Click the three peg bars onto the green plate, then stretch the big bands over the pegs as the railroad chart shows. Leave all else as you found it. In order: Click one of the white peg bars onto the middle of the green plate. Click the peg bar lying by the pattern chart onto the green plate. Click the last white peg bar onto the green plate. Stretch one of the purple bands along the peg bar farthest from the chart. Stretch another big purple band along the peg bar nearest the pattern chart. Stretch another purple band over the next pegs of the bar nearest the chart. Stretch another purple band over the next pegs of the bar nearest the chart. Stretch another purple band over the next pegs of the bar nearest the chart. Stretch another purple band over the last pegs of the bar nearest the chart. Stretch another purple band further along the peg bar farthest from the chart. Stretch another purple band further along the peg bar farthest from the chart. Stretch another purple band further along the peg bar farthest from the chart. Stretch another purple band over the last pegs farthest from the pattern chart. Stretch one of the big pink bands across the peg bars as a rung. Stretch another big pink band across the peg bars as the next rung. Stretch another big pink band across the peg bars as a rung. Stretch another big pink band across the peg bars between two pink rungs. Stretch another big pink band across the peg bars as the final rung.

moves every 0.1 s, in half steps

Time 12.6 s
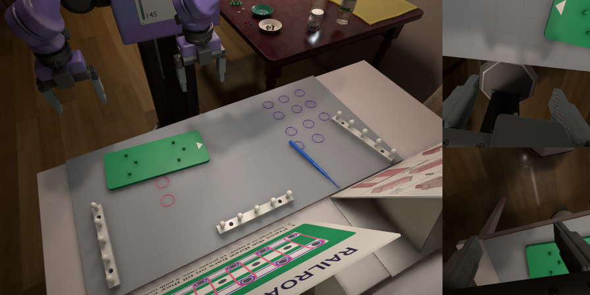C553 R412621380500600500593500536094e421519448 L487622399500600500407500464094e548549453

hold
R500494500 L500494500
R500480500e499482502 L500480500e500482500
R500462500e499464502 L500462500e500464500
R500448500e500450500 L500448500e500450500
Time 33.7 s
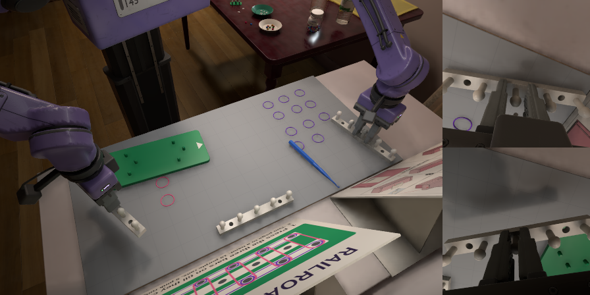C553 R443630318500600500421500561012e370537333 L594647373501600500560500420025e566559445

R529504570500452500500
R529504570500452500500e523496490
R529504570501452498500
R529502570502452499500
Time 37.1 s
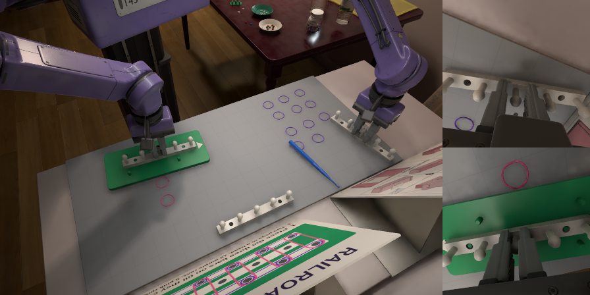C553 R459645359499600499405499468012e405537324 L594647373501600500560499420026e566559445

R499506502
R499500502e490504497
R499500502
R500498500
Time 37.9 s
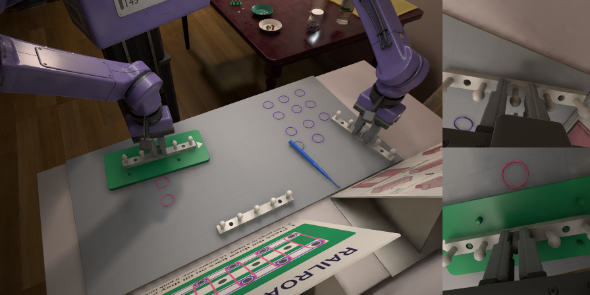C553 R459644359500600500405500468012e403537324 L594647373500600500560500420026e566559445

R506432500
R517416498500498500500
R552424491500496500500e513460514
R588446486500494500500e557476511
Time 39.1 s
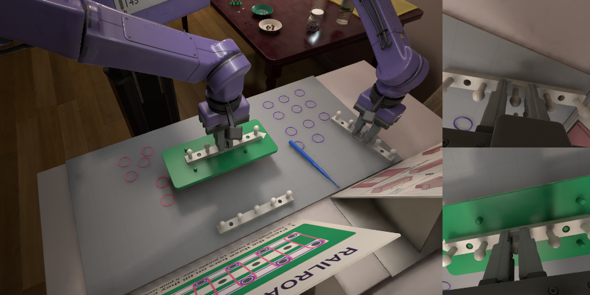C553 R503630352500600500408500460012e432534330 L594647373500600500560500420026e566559445

R561546489500496500500
R531558494
R511560497499498498500
R502554499
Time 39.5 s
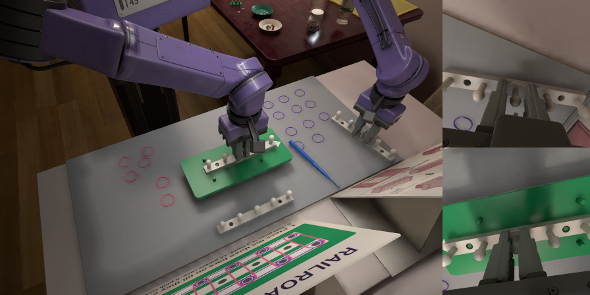C553 R511638351500600500409500459012e440542333 L594647373500600500560500420026e566559445

R499542498
R499528498
R500516500
R500506500
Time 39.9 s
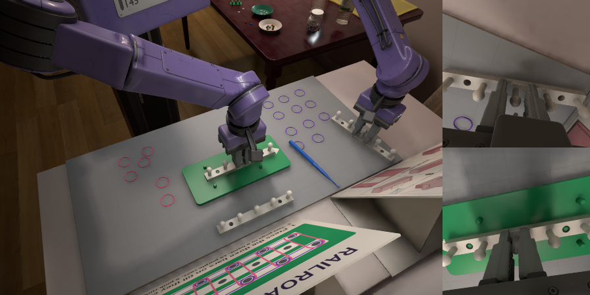C553 R511645351501600500409501459012e442545333 L594647373500600500560500420026e566559445

Re501508498
hold
hold
hold
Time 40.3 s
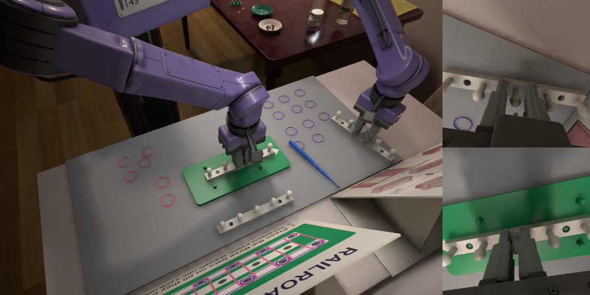C553 R511645351500600500409500459012e441546333 L594647373500600500560500420026e566559445

R500504500500500500514
R500506500
hold
R500504500
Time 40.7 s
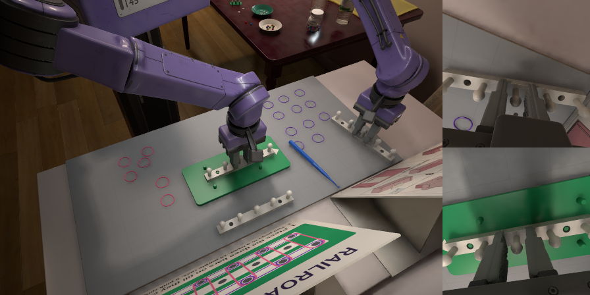C553 R511645351501600500409500459026e441546333 L594647373500600500560500420026e566559445

R500490500
R501470498
R502440492
R505422481
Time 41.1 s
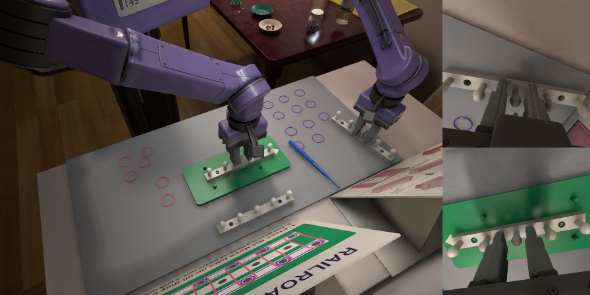C553 R511639350501600500409500459026e441543333 L594647373500600500560500420026e566559445

R511428451
R518448422e482494491
R525476397e490518491
R526498385e500534494
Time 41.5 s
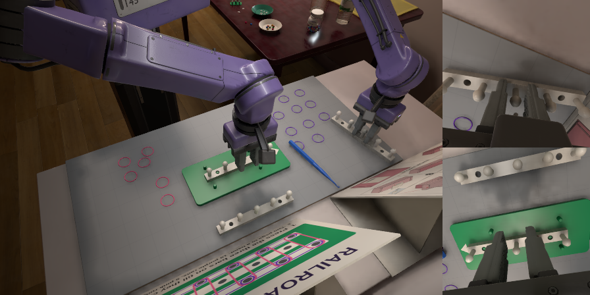C553 R514631338500600500409500459026e437540331 L594647373500600500560500420026e566559445

R525510389500498500500e511538499
R521514402e512538501
R518510422e516536502
R513510441e515526504
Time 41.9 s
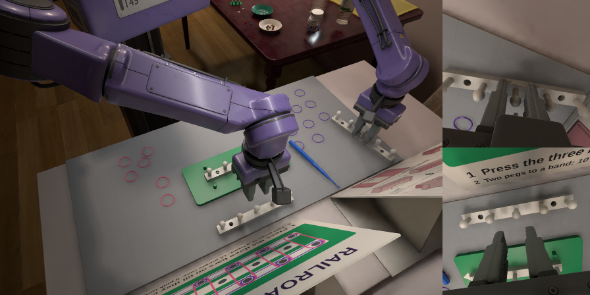C553 R517632322500600500409500458026e439547331 L594647373500600500560500420026e566559445

R509506465e510518503
Re506508502
hold
hold
hold
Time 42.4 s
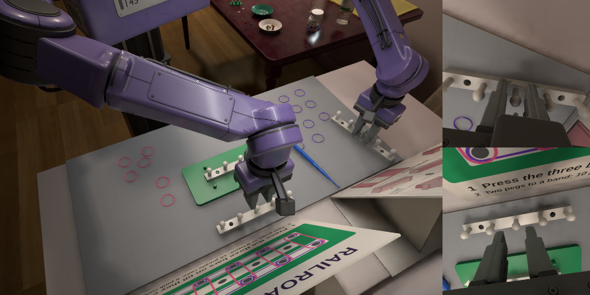C553 R518633319500600500409500458026e440549332 L594647373500600500560500420026e566559445

R502524499499500502500
R502548499
R502568499
R501568498
